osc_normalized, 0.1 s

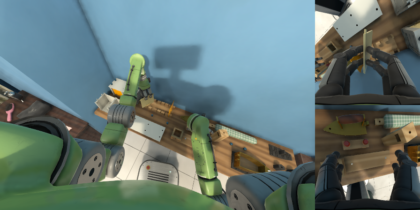R 380 -220 982, 24 -33 -91, -34 -91 24, 126, tips 18 -74 147, 18 74 147, -18 74 147, -18 -74 147. L 548 166 1057, -16 -15 -98, 73 65 -22, 1, tips 18 3 144, 18 -13 147, -18 -14 147, -18 2 142. Base. Camera 102 12 1655, 54 9 -84, 17 -99 0

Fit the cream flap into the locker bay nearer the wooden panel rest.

[0.000, 0.000, 0.000, 0.000, 0.000, 0.000, -1.00, 0.000, 0.000, 0.000, 0.000, 0.000, 0.000, 0.000, 0.000, 0.000, 0.000, 0.000, 0.000, -0.038, 0.109, 0.016, -0.006, 0.004, -0.113, 1.00, 0.000, 0.000, 0.000, 0.000, 0.000, 0.000, 0.000, 0.000, 0.000, 0.000, 0.000, 0.000, 0.000, 0.000, 0.000]
